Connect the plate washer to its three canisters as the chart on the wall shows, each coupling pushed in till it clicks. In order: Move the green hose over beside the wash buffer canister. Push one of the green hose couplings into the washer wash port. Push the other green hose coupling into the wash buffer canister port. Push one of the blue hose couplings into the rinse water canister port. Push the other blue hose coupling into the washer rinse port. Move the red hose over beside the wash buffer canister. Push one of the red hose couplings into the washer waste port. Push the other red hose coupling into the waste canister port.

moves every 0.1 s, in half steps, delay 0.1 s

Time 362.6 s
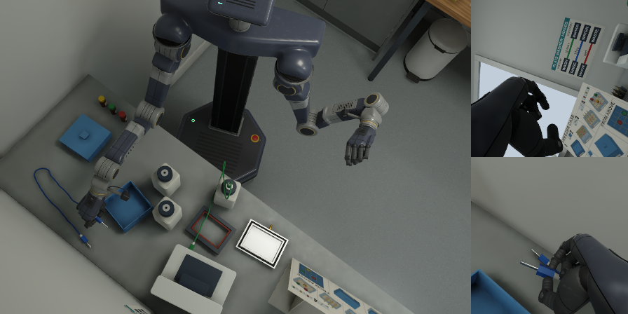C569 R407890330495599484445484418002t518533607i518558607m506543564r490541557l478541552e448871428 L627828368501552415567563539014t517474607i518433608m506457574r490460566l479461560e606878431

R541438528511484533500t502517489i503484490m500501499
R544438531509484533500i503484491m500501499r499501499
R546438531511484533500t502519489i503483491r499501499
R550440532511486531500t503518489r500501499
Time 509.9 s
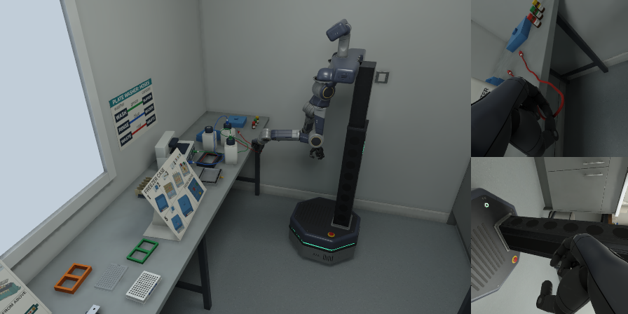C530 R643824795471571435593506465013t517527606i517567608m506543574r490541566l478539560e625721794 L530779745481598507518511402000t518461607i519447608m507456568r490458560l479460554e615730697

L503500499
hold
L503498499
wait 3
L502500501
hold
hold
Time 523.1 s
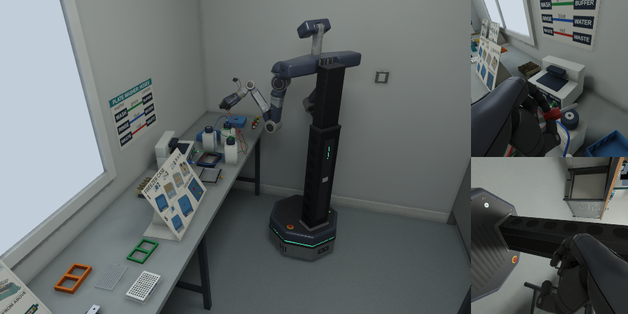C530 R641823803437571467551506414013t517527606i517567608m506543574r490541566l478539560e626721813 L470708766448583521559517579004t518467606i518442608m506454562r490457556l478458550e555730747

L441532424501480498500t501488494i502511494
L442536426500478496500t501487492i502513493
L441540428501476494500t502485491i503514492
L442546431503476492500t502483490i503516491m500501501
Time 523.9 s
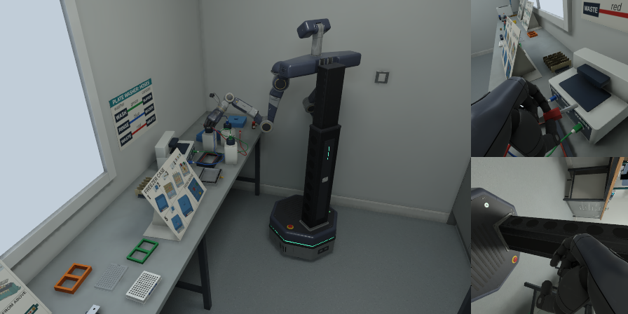C530 R641823803437571467551506414013t517527606i517567608m506543574r490541566l478539560e626721813 L444727734452588507532510594003t518466606i518442608m506455563r490457556l478458550e545728747

L468578449506480490500
L478584451506480490500
L491588454505484491500
L499592460504486493500
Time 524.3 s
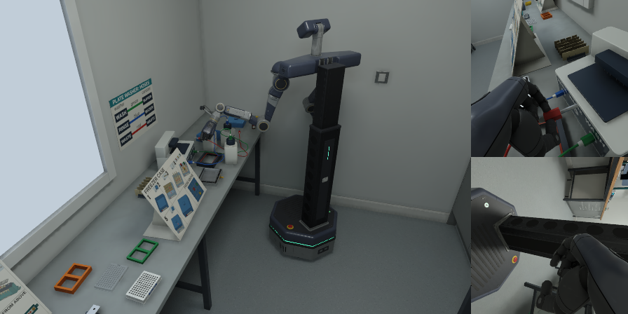C530 R641823803437571467551506414013t517527606i517567608m506543574r490541566l478539560e626721813 L438743723458591504519504598003t518466606i518442608m506455563r490457556l478458550e539726747

L502592466504490493500
L498586473503494495500
L494572482501496498500
L495550490
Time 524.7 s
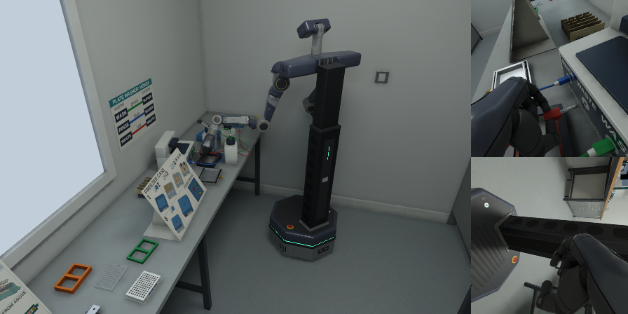C530 R641823803437571467551506414013t517527606i517567608m506543574r490541566l478539560e626721813 L437766715463593504511500599003t518466606i518442608m506455563r490457556l478458550e538726746

L498526496
L501508498t502483490i503515491
Lt502488493i502511494m500499499
Lt502491495i502508496
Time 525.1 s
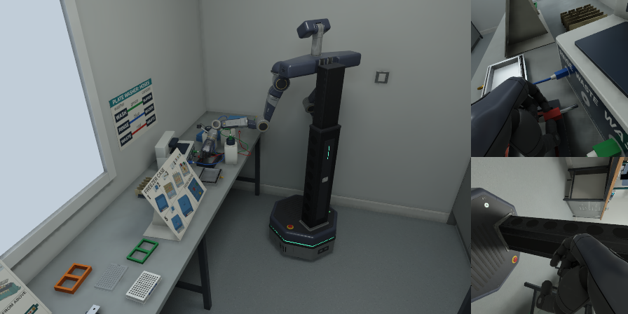C530 R641823803437571467551506414013t517527606i517567608m506543574r490541566l478539560e626721813 L436771714463593504511500599003t518466606i519442608m506455563r490457556l478458550e537726746

hold
hold
hold
hold
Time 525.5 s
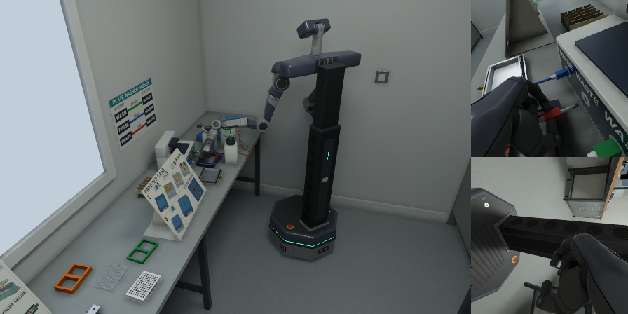C530 R641823803437571467551506414013t517527606i517567608m506543574r490541566l478539560e626721813 L436771714463593504511500599004t519467606i519441608m506454562r490457556l478458550e537726746

hold
L495498497501498498500
L484498495501496498500
L484498495
L489498498
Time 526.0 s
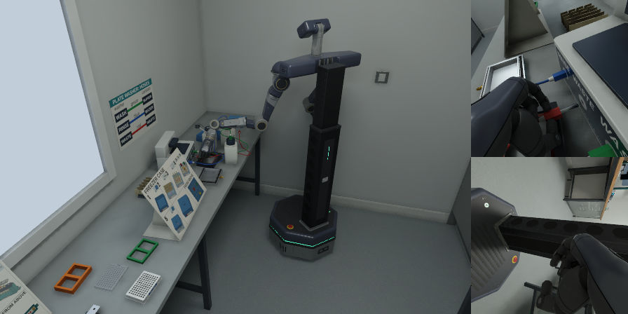C530 R641823803437571467551506414013t517527606i517567608m506543574r490541566l478539560e626721813 L434771714463593503509500600004t519467606i519441608m506454562r490457556l478458550e534724746

L491498499
L490496501
L490498501
L489498503
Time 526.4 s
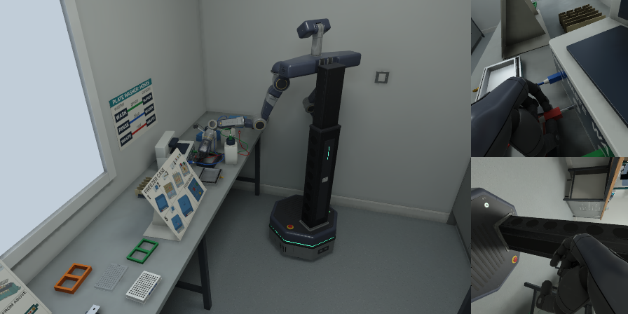C530 R641823803437571467551506414013t517527606i517567608m506543574r490541566l478539560e626721813 L431771714464593503509500600004t519467606i519441608m506454562r490457556l478458550e532723746

L487498502500496500500
L486496500500490500500
L483492504499488502500i501510495m500501501
L482492506499492502500t503489494i501511494
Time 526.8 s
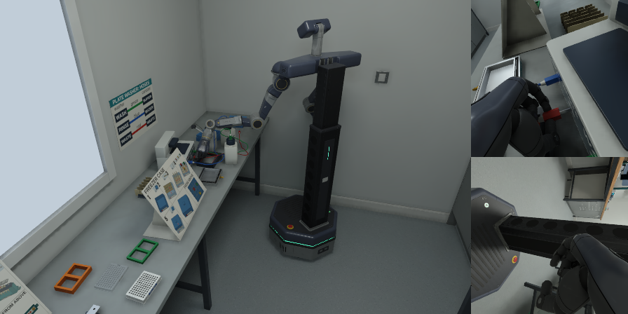C530 R641823803437570467551506414013t517527606i517567608m506543574r490541566l478539560e626721813 L429771714464593501504500600003t517466606i519441608m506454562r490457556l478458550e528721746

L489494503501500503500t503487493i501513493
L503500499502506501500t503485492i502515492
L506498499500506500500t504484491
Lt504482489i504517490
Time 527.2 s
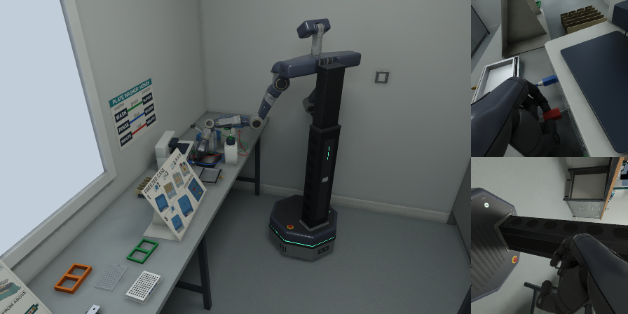C530 R641823803437571467551506414013t517527606i517567608m506543574r490541566l478539560e626721813 L428771715463593502504500600003t517466606i518442608m506455563r490457556l478458550e527720747

Lt503486492i502514493m500499499
Lt502490495i501509496r500500499
Lt501493497i501507497
Lt500497499i500503499m500501500r500499500
Lt500501500i500500499m500501501r500500501
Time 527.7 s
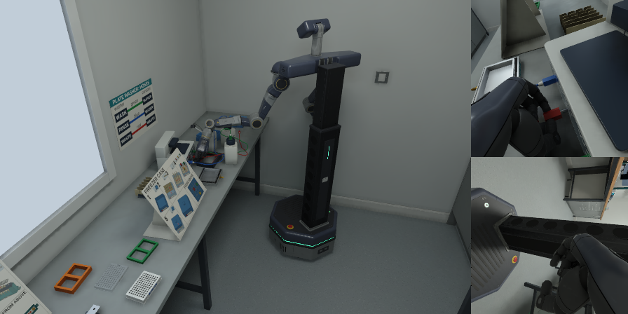C530 R641823803437571467551506414013t517527606i517567608m506543574r490541566l478539560e626721813 L428771715463593502505500600004t518467606i518441608m506454562r490457555l478458550e527721746

Lt500502500i500499499
Lt500503499i500498499
hold
Lr500500499
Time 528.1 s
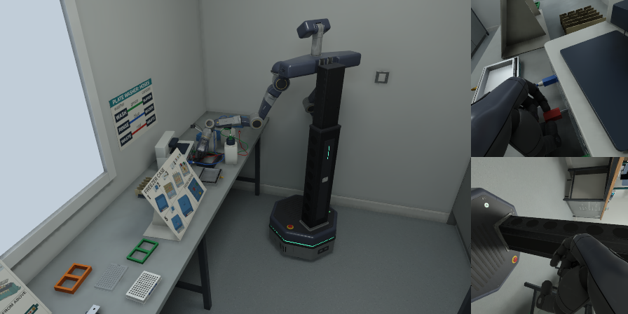C530 R641823803437571467551506414013t517527606i517567608m506543574r490541566l478539560e626721813 L428771715463593502505500600007t518470606i518439608m506455563r490457556l478458550e527721746

Lt500499500
L504498498i500498500m500501504r500501502l501502502
L511498497m500501507r500503504l500502505
L518498497m500501507r500502506l500500504
L521498497500498500500l500500503
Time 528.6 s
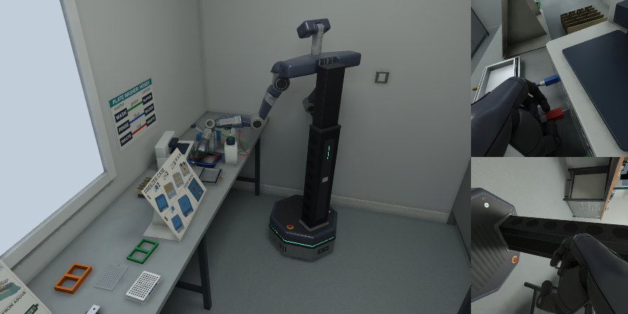C530 R641823803437571467551506414013t517527606i517567608m506543574r490541566l478539560e626721813 L429771714463593502505500600007t518469606i518437608m506457568r490459559l478460554e528721746

L518498497r500500503
L511498497m500500501r500500502l501501503
L506498499m500500502r500500502
Lm500500503r500500502l501501502
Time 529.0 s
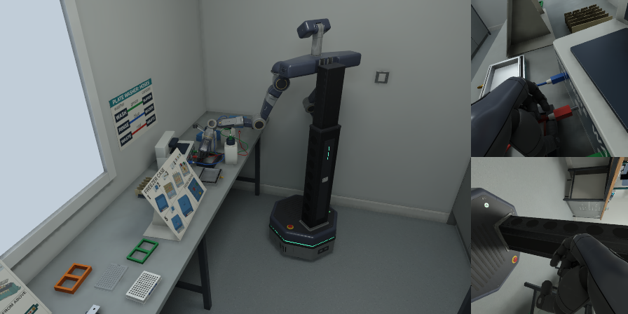C530 R641823803437571467551506414013t517527606i517567608m506543574r490541566l478539560e626721813 L432771714463593501504500600007t518469606i518436608m506457571r490460563l478461557e531723747

Lr500500502l500500502
Lt499496500i500504500r500500502
Lt499495500i500505500
Li501505500
Li500505500
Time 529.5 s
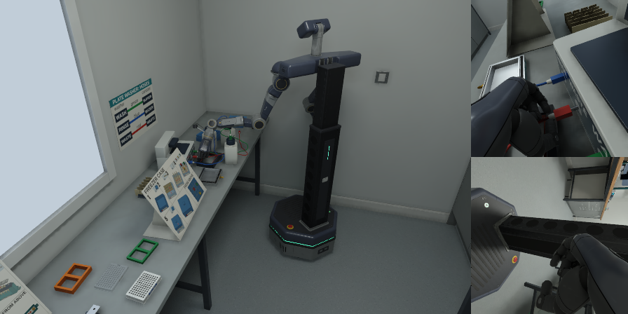C530 R641823803437571467551506414013t517527606i517567608m506543574r490541566l478539560e626721813 L432771714463593501504500600002t517465606i518440608m506457574r490460566l478461559e531723747

Li500505500
Lt500504500i500505500
Lt500502500i500501499
Lt501496498i501503497m500499499r500500499l501500499
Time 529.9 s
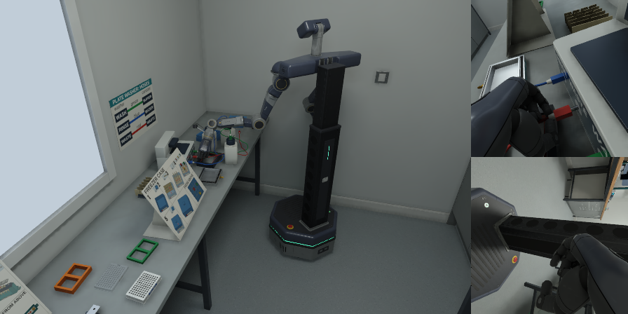C530 R641823803437571467551506414013t517527606i517567608m506543574r490541566l478539560e626721813 L432771714464593501504500600000t517466606i519445608m506457574r490460566l478461559e531723747

Lt501491496i501507495m500500497r500500497l501500497
Lt502489495i502510495m500500497
L500498500m500500497r500500497l501500497
L493498500500498500500m500500497r500500497
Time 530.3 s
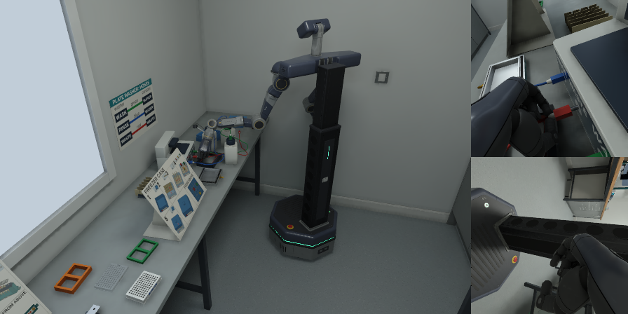C530 R641823803437571467551506414013t517527606i517567608m506543574r490541566l478539560e626721813 L432771714464593501504500600000t517464605i519446607m506457571r490460564l479461557e531723747

L483498501500494500500t501490495i501510495m500500497r500500497l500500498
L476492504501490503500m500500497r500500497l500500498
L471486508501486503500m500500497r500500497l500500498
L467482512501488503500
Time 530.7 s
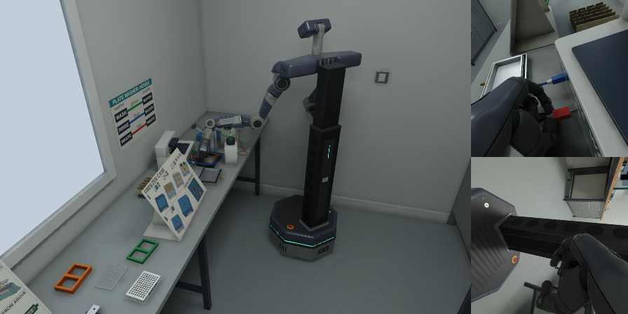C530 R642824803437570467551506414013t517527606i517567608m506543574r490541566l478539560e626721813 L431771714464593499497500600000t516463605i521446608m506457567r490460560l479461554e527721747

L462480512500494504500t503490495i500510494m500500497r500499498l500499498
L458478511
L459476512
L461474514t505489494i503512493m500499499r499499499l500499499
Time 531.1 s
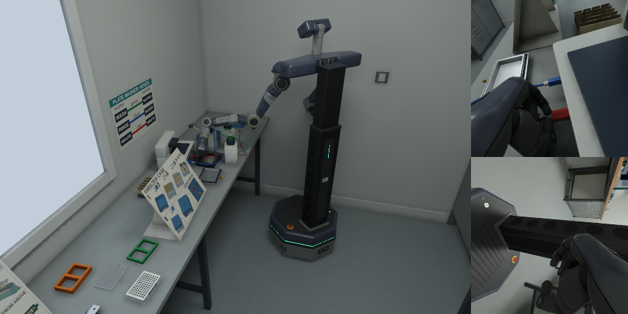C530 R641823803437570467551506414013t517527606i517567608m506543574r490541566l478539560e626721813 L428770715465594497491500600000t514463606i519445608m506457564r490459557l479460552e522717748

L459474512500504504500
L477490502499514506500
L497508493499524506500t503492496i503515491m500499500r500499499l500499500
L500512493
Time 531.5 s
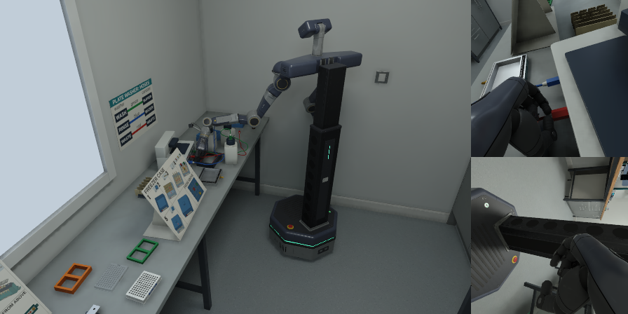C530 R642823803437570467551506414013t517527606i517567608m506543574r490541566l478539560e626721813 L428769715465594498494500600000t516460604i518443610m506456563r490459557l478459551e522717748

L498510496500506500500
hold
hold
L498506499t501492496i501512493m500500501r500499500
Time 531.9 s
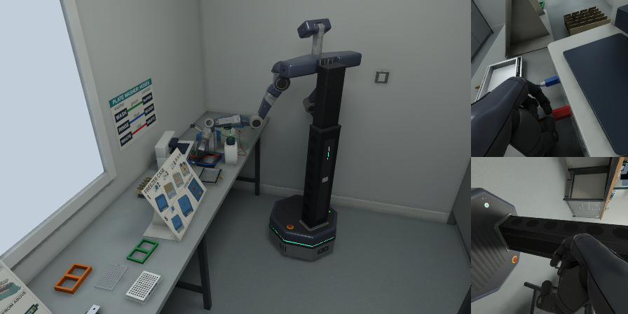C530 R641824804437570467551506414013t517527606i517567608m506543574r490541566l478539560e626721813 L428770715463593500501500600000t517463605i520444609m506455563r490458556l478458551e526720747

L501506498t501499500i500503496m500501505r500502502l501502503
L501506498t500507501i498493498m500501508r500502505l501503504
L504502498t500510502i497489499r500502509l500502505
L508484498t500511503i498487501m500500506l500501503
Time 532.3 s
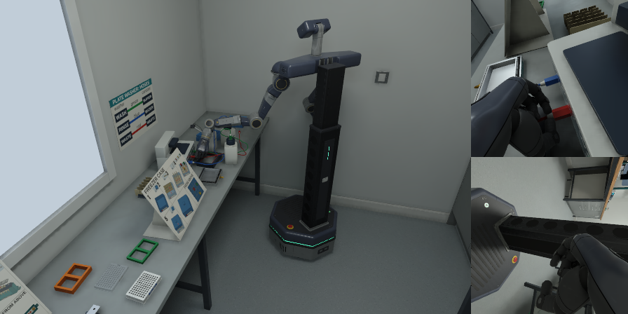C530 R641824803437571467551506414013t517527606i517567608m506543574r490541566l478539560e626721813 L428771714463593500501500600000t518464606i520443607m506456568r490459559l478460554e526720747

L507462500t500505500i498494501
L508440503l501500502e503502495
L509424505
L513418525499504502500
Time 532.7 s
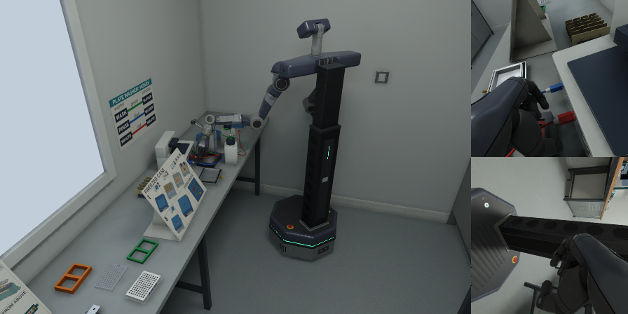C530 R641824803437571467551506414013t517527606i517567608m506543574r490541566l478539560e626721813 L430762715463593500501500600015t518474607i517432608m506456574r490460566l479461558e528721747

L516418550497510505500l500500502
L519428568494514506500
L520434578491516506500
L517442583491518506500
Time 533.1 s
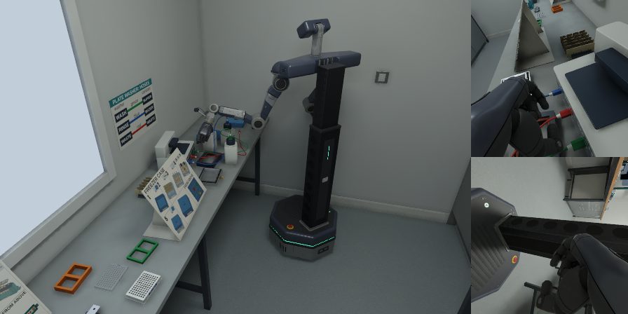C530 R641823803437571467551506414013t517527606i517567608m506543574r490541566l478539560e626721813 L433745726460592500509504599015t518474607i517432608m506456574r490460566l479461560e531723749

L513448586493520507500
L511452589493522507500
L510456593493522507500
L511464596493524507500
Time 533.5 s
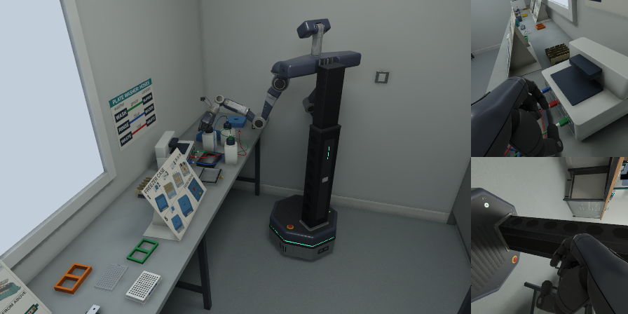C530 R641823803437571467551506414013t517527606i517567608m506543574r490541566l478539560e626721813 L435735744456590501522510597015t518474607i517432608m506456574r490460566l479461560e534724752

L511470596491528506500
L513478597491530506500
L514484598494530506500
L520494597495532504500
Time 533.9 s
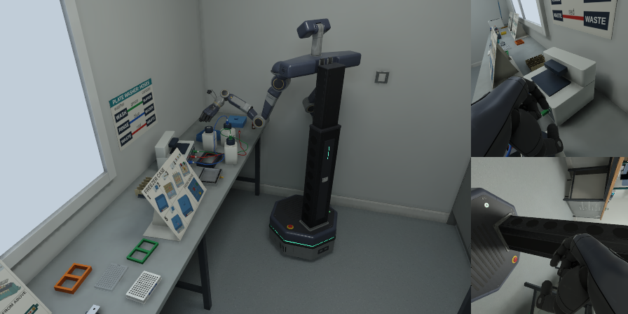C530 R641823803437571467551506414013t517527606i517567608m506543574r490541566l478539560e626721813 L437728765452587505541518590015t518474607i517432608m506456574r490460566l479461560e536724756

L524502597496532502500
L530512596496534502500
L536520590496534500500e515506495
L542528585497532498500
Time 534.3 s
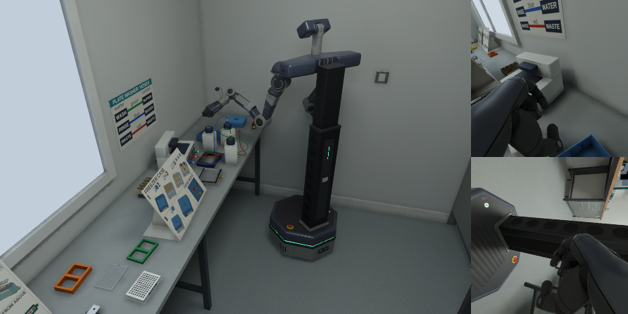C530 R641823803437571467551506414013t517527606i517567608m506543574r490541566l478539560e626721813 L441729788452587513561522576015t518474607i517432608m506456574r490460566l479461560e539725757

L547534581499532497500
L553540578500534496500
L557542568499534494500
L561546561499532494500
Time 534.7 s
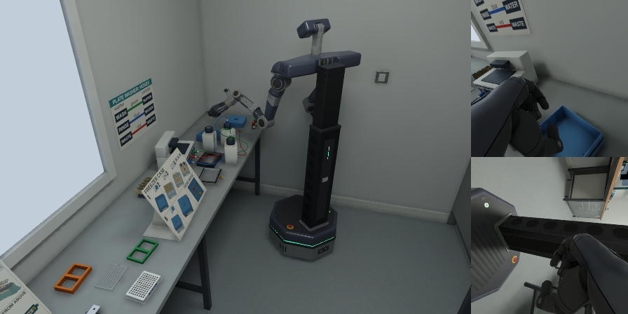C530 R641824803437571467551506414013t517527606i517567608m506543574r490541566l478539560e626721813 L453738809460588524580521556015t518474607i517432608m506456574r490460566l479461560e544727756

L565550554500530493500
L570554546501530491500
L575556539500530488500
L577556531500528488500
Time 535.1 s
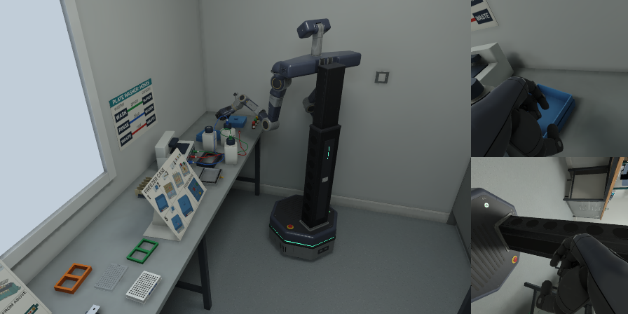C530 R641824803437571467551506414013t517527606i517567608m506543574r490541566l478539560e626721813 L468750821472591532592517535015t518474607i517432608m506456574r490460566l479461560e551729752

L580556523500528488500
L580558514500528488500
L580556507501526487500
L577552498501524487500
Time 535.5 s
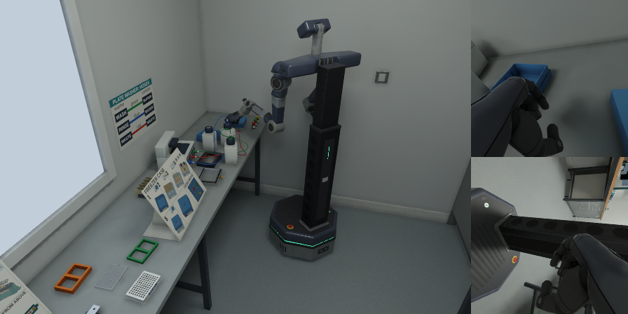C530 R641824803437571467551506414013t517527606i517567608m506543574r490541566l478539560e626721813 L486763826487593536599508515015t518474607i517432608m506456574r490460566l479461560e560730746

L569546491503522488500
L546538493501514491500
L524528499500506496500
L509516501
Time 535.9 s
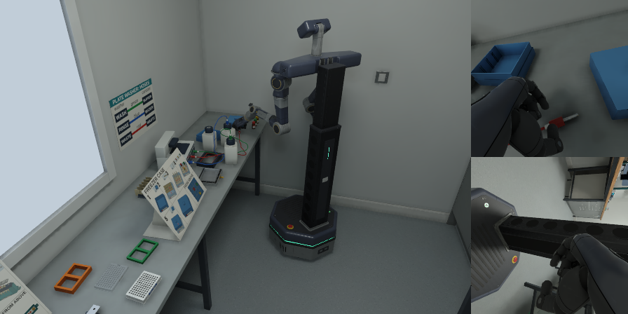C530 R641823803437570467551506414013t517527606i517567608m506543574r490541566l478539560e626721813 L499772825499593537600500501015t518474607i517432608m506456574r490460566l479461560e568730739

hold
hold
L502498497
L501500498
L495512497
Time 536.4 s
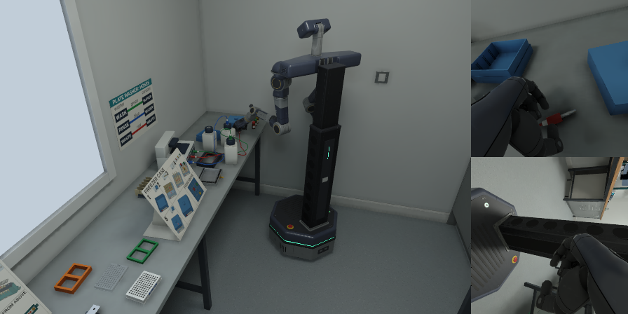C530 R641824803437570467551506414013t517527606i517567608m506543574r490541566l478539560e626721813 L500774825500593538600500501015t518474607i517432608m506456574r490460566l479461560e568730738

L489524495499500502500
L491528495
L498524496500500500500
L501520498
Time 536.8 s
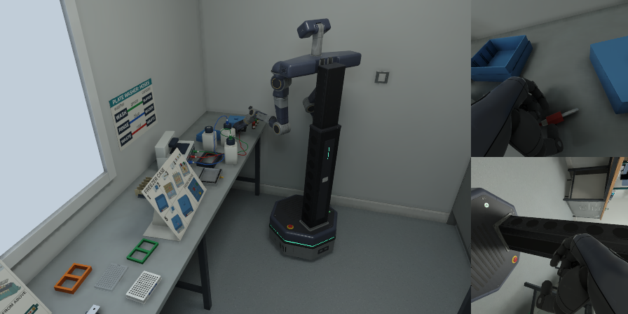C530 R641824803437571467551506414013t517527606i517567608m506543574r490541566l478539560e626721813 L499777825499593537600500501015t518474607i517432608m506456574r490460566l479461560e568730739

L501518498
hold
L501504498
hold
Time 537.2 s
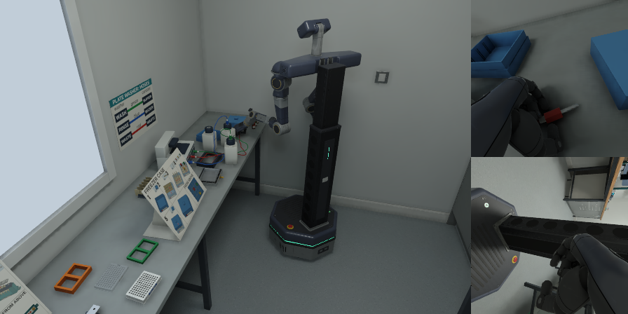C530 R641823803437570467551506414013t517527606i517567608m506543574r490541566l478539560e626721813 L498782825499593537600500501014t518474606i517432608m506456574r490460566l479461560e568730739

Lt499499500
Lt500496500i501504500
L501502498t500495500i501505500
Li501505500
Li500505500
